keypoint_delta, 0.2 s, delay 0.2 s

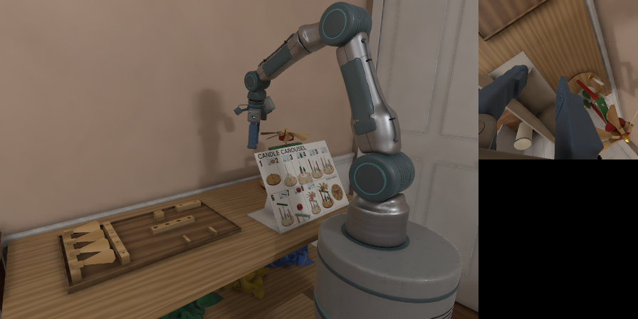R 61 223 1155, -3 98 21, 19 -20 96, 52. Base. Camera 507, 0 25 97, 100 0 0

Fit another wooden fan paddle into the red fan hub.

R421534440502498486478504489
